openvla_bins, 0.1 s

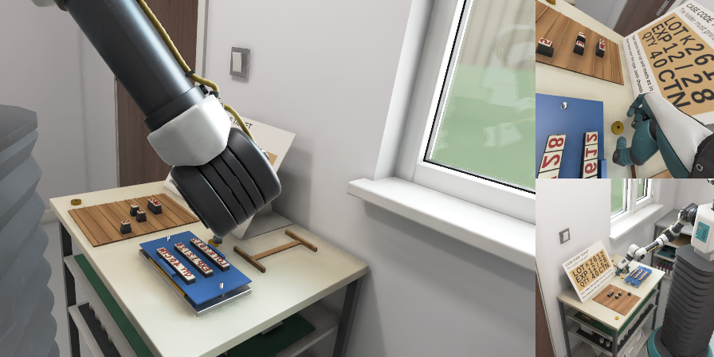R -126 139 882, -11 94 33, -20 -35 92, 26, tips 16 19 106, 16 75 107, 6 44 74, -10 40 66, -21 39 59. Base. Camera 458, 11 -94 -33

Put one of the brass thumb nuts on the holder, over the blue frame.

128 128 128 128 128 128 69 128 128 128 128 127 128 128 128 128 128 128 128 128 128 128 128 128 128
